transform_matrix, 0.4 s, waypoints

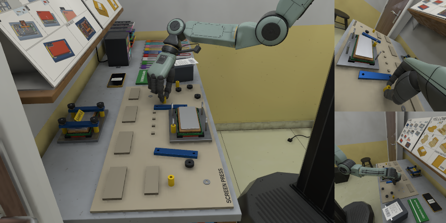R 566 -278 36, 4 3 -100, 82 57 5, 2, tips 19 39 149, 22 68 151, 8 52 84, -13 49 74. Base. Camera 853 602 504, -28 -82 -50, -94 34 -3
matrix: -0.568 0.822 0.044 0.566 0.823 0.567 0.032 -0.278 0.001 0.054 -0.999 0.036; gripper: 0.002; thumb: 0.019 0.039 0.149; index: 0.022 0.068 0.151; middle: 0.008 0.052 0.084; ring: -0.013 0.049 0.074
base: 0.000 0.000 0.000

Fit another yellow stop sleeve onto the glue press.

matrix: -0.575 0.817 0.044 0.566 0.818 0.574 0.032 -0.274 0.001 0.054 -0.999 0.045; gripper: 0.000; thumb: 0.020 0.048 0.146; index: 0.022 0.059 0.148; middle: 0.008 0.052 0.079; ring: -0.013 0.050 0.070
base: 0.000 0.000 0.001
